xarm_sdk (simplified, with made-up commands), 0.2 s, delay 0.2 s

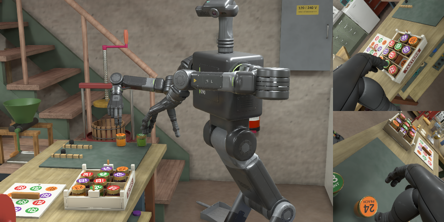R 238 -606 145, 1 1 -100, 45 89 1, 64, tips 15 7 124, 24 87 126, 6 86 125, -10 40 66, -22 39 59. L 345 147 293, 0 0 -100, -57 82 0, 96, tips 15 12 123, 21 -106 124, 4 -106 125, -13 -107 122, -28 -104 102. Base. Camera 1010 1564 740, -42 -88 -23, -90 44 -2
right.set_servo_cartesian([238.2, -605.9, 145.1, 179.4, 0.2, 153.5])
right.set_gripper_position(569)
right.move_thumb(15.3, 7.1, 124.5)
right.move_index(23.8, 86.5, 125.9)
right.move_middle(6.4, 86.3, 125.4)
right.move_ring(-10.0, 40.2, 65.8)
right.move_little(-21.6, 38.9, 59.4)
left.set_servo_cartesian([345.3, 146.8, 292.6, 180.0, 0.1, -145.2])
left.set_gripper_position(850)
left.move_thumb(15.0, 12.0, 123.1)
left.move_index(21.1, -105.7, 124.2)
left.move_middle(4.0, -106.2, 125.3)
left.move_ring(-12.6, -106.9, 121.5)
left.move_little(-28.2, -104.4, 102.2)
base.move(0.0, 0.0, 0.0)

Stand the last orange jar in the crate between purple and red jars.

right.set_servo_cartesian([227.8, -617.9, 103.8, 179.9, 0.1, 153.6])
right.set_gripper_position(570)
right.move_thumb(15.4, 7.2, 124.5)
right.move_index(23.8, 86.7, 125.9)
right.move_middle(6.5, 86.4, 125.4)
right.move_ring(-10.0, 40.3, 65.7)
right.move_little(-21.4, 38.8, 59.4)
left.set_servo_cartesian([345.4, 147.0, 292.2, 179.9, 0.0, -145.2])
